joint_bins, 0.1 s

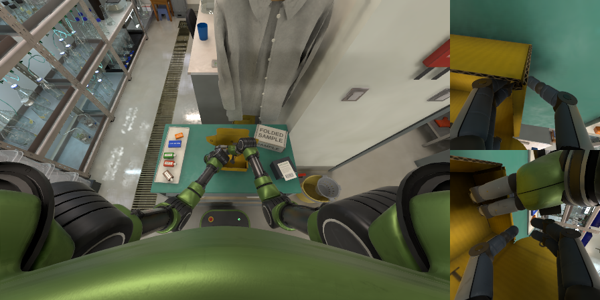R joints -15 4 81 18 -71 -73, 514 44 121, 17 86 -47, -6 49 87, 20, tips 0 -19 146, 12 18 147, -12 18 147. L joints -30 4 75 -37 -84 -51, 484 68 25, 28 -12 -95, 7 99 -10, 3, tips 0 10 142, 12 -11 144, -12 -11 145. Torso joints 841. Base. Head 0 63. Camera 96 0 967, 45 0 -89, 0 -100 0

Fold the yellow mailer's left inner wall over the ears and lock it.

126 134 121 128 133 114 40 128 128 128 128 128 128 128 128 128 128 128 128 128 128 128 0 128 128 128 128 128 128 128 128 128 128 128 128 128 128 128
